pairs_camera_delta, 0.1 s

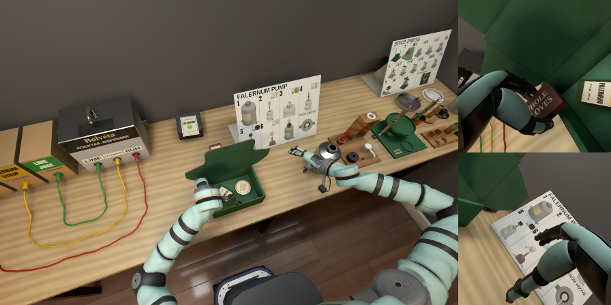R 282 36 898, -29 18 94, -57 -82 -2, 81, tips 13 -11 103, 18 89 104, 3 90 105. L -93 150 832, -5 51 86, 38 81 -46, 39, tips 13 -13 104, 18 -64 105, 3 -65 105. Base. Camera 1797, 5 -51 -86

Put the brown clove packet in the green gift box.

R: position x=-39 y=-19 z=+9 rotation rx=+7.0 ry=-3.7 rz=+6.1 thumb thumb_x=+0 thumb_y=+0 thumb_z=+1 index index_x=+0 index_y=-1 index_z=+0 middle middle_x=+0 middle_y=+0 middle_z=+0 | L: position x=+50 y=-13 z=+12 rotation rx=+0.0 ry=+0.8 rz=+1.2 grip=-15 thumb thumb_x=+1 thumb_y=-23 thumb_z=-5 index index_x=-1 index_y=+15 index_z=-3 middle middle_x=+0 middle_y=+8 middle_z=-2 | base forward=+0 left=+0 turn_left=+0.0
